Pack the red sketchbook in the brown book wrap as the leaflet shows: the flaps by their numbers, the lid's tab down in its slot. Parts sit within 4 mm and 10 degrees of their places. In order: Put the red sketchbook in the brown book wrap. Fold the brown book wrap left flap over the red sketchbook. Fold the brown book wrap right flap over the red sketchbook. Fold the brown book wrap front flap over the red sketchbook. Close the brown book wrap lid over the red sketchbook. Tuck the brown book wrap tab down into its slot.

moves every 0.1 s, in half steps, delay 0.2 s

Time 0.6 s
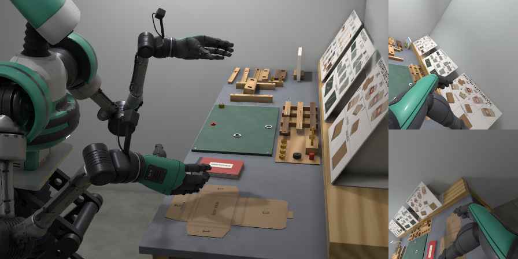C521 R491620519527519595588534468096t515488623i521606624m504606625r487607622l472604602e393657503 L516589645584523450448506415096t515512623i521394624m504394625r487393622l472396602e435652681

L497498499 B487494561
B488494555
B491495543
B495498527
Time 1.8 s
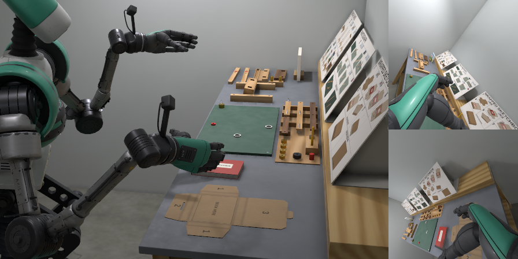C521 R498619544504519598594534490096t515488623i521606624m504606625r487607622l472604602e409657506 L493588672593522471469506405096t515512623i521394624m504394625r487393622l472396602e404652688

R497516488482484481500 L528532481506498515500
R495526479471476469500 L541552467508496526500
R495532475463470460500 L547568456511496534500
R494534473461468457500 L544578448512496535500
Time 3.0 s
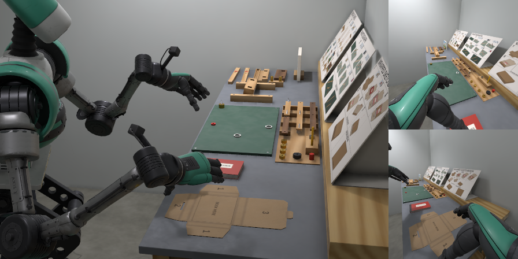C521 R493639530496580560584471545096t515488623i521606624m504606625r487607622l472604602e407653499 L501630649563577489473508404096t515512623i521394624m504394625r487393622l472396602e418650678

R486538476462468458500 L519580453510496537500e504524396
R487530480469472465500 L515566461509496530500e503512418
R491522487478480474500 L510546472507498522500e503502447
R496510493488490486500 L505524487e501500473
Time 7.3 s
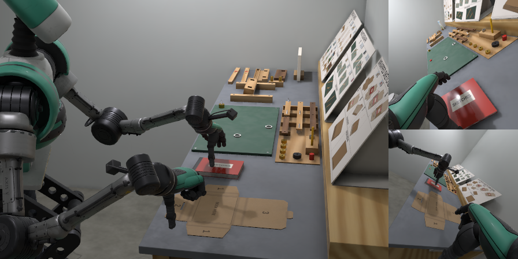C521 R491650522518594529552466579072t515488623i515605624m506544574r490540566l479539560e401653497 L514670638512599501473504404096t515526615i521381616m504381617r487380613l472384594e429648652

L504512499500500507500t500498502i500503502m500502502r500503502l500502501e508490502
L509526499500500514500t500495503i500504502m500502501e521478503
L509528499498498516500t500499500i500502501m500501500r500501500e523478501
L504520499499498513500t500499501m500501500r500501501e516484502
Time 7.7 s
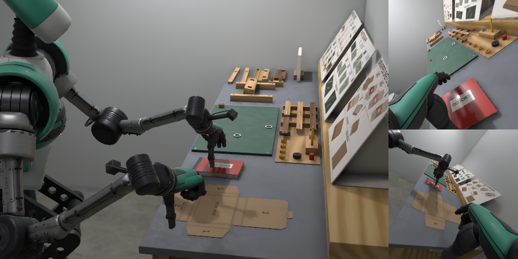C521 R491650522518594528552466579072t515488623i515605624m506544574r490540566l479539560e401653497 L514671638511599501473504404096t515526615i521381616m504381618r487381614l472385595e430647652

L502518499500500507500t500496501i500503501m500502501e511488505
L500522500501500504500t500500501i500500501m500500501e504494507
L501520502t500497501i500502501m500501500e499498503
Lt500502499i500499500m500499500
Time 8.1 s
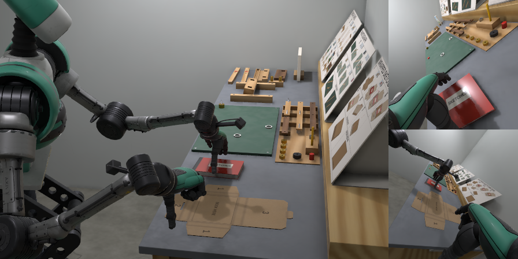C521 R491650522518594529552466579072t515488623i515605624m506544574r490540566l479539560e401653497 L515676637501600501474501404096t515522617i521384618m504383619r487383615l472386595e433644653

hold
hold
Lt500498501i500503502m500503502r500504502l500502503
Lt500492505i500509505m500509505r500509505l500507506
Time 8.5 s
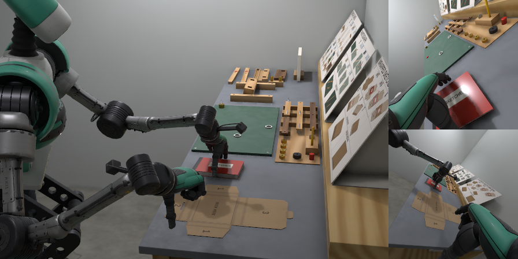C521 R491650522518594528552466579072t515488623i515605624m506544574r490540566l479539560e401653497 L515679638500600501474501404096t515522617i521384618m504383619r488383616l472386595e433643653

Lt500489506i500512507m500513506r500512505l500510508
Li500512505m500512504r500511504l500510507
Lt500491503i500511503m500511502r500510502l501510506
Lt500499500i500498499m500501500r500504501l501504502
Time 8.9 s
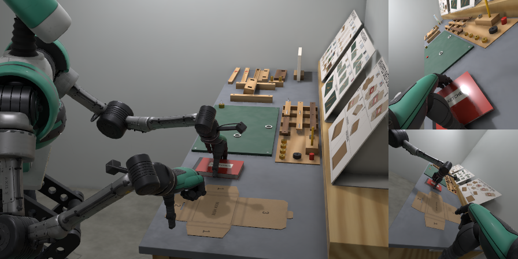C521 R491650522518594528552466579072t515488623i515605624m506544574r490540566l479539560e401653497 L515679638500600501474501404096t515514622i521393623m504393624r488393621l472394601e433643653

Lt500484504i500503501m500503501
Lt500468505i500509503m500505501r500503501
Lt500459504i500518504m500510501r500504501l499498499
Lt500462503m500511501
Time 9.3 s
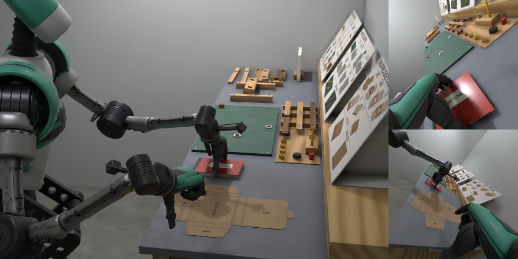C521 R491650522518594529552466579072t515488623i515605624m506544574r490540566l479539560e401653497 L515679638500600501474501404096t515513623i521395624m504396625r487396621l473402606e433643653

Lt500459503i499522504m500516500r501506501l499500500
hold
hold
L498492501m501514500
L498482501
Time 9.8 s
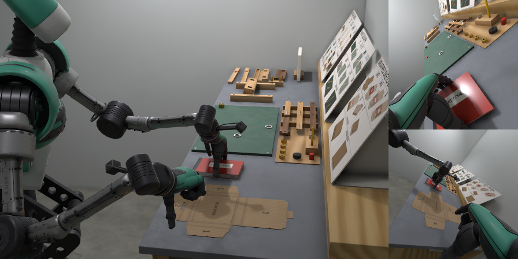C521 R491650522518594529552466579072t515488623i515605624m506544574r490540566l479539560e401653497 L515679638501600500474500404096t515511623i521396624m504396625r487396621l473404606e433643653

L501472497500502500500
L500468493500506500500
L498462479500514500500
L496460466502524499500
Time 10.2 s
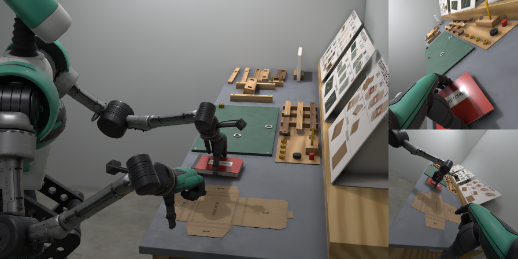C521 R491650522518594528552466579072t515488623i515605624m506544574r490540566l479539560e401653497 L515676638500600500473500404096t516511623i521396624m504396625r488396621l473404607e434643654

L495462453502532499500
L494470448500536500500t499459503
L495482446500538500500
L495492446500538500500
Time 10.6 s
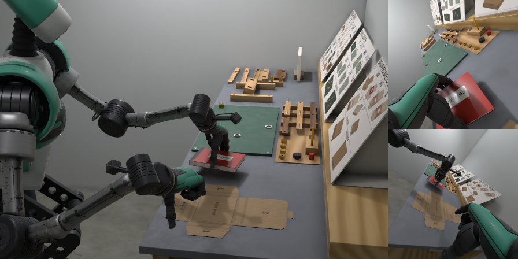C521 R491650522518594528552466579072t515488623i515605624m506544574r490540566l479539560e401653497 L514668631501600501458501409096t516511623i521396624m504396625r488396621l473404607e434642654

L495498446498538501500
L496500447498536501500
L495500446500538500500
L495498446500538500500e499500503
